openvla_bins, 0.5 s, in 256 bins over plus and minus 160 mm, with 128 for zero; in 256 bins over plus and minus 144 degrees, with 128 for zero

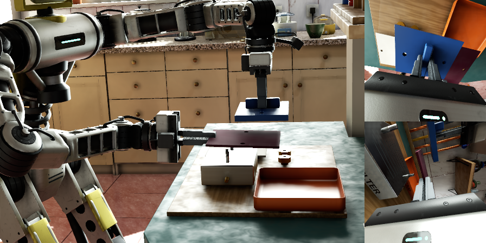R 64 36 1366, 98 2 -18, -2 -97 -23, 4. L 189 -47 1433, 6 97 23, -18 23 -96, 16. Base. Camera 469, -6 -97 -22

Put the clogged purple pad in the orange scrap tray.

191 146 73 130 126 137 0 128 128 128 128 128 128 0 128 128 128
